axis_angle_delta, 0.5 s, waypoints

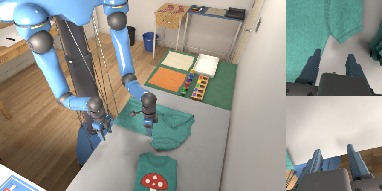R 422 -121 83, 15 4 -99, 42 -91 3, 49. L 555 88 89, 11 -2 -99, 64 -76 8, 50. Base. Camera 1033 -341 958, -57 45 -68, 62 79 1

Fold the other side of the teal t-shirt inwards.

right position: -6.0 9.1 -1.3; rotation: 0.39 0.59 0.70 3.7
left position: 9.4 3.8 -0.8; rotation: -0.06 0.08 0.99 32.7
base: 0.0 0.0 0.0
